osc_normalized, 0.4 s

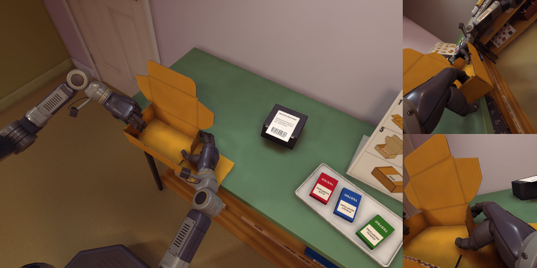R 613 -109 839, 27 85 -45, 93 -10 36, 71, tips 26 8 125, 24 94 125, 7 93 125, -9 40 65, -20 40 59. L 552 105 860, 24 -21 -95, -4 97 -23, 44, tips 15 -17 124, 23 -75 125, 6 -76 126, -10 -40 66, -22 -39 59. Base. Camera 224 -458 1598, 47 37 -80, 59 -81 -3

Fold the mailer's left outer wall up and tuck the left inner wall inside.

[0.004, -0.003, -0.004, 0.000, 0.000, 0.000, -0.59, 0.000, 0.000, 0.000, 0.000, 0.000, 0.000, 0.000, 0.000, 0.000, 0.000, 0.000, 0.000, 0.000, 0.000, 0.000, 0.028, -0.016, 0.307, 0.045, 0.023, -0.019, 0.09, 0.000, 0.000, 0.000, 0.000, 0.000, 0.000, 0.000, 0.000, 0.000, 0.002, 0.001, 0.005, 0.003, 0.001, 0.007, 0.000, 0.000, -0.001]
